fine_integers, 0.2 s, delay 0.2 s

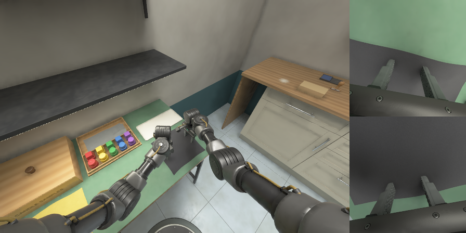R 634 -95 793, 0 0 -100, 79 61 0, 53. L 517 56 793, 0 0 -100, 79 61 0, 52. Base. Head 0 46. Camera 129 0 1515, 70 0 -72, 0 -100 0
63431,-9451,79345,13857,28138,-25,5250,51715,5622,79347,13884,28151,-1,5245,0,0,0,5,8003

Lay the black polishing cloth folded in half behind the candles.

63342,-9451,78928,13857,28139,-26,4250,51724,5609,78950,13884,28152,-2,4245,5,0,-4,5,8014
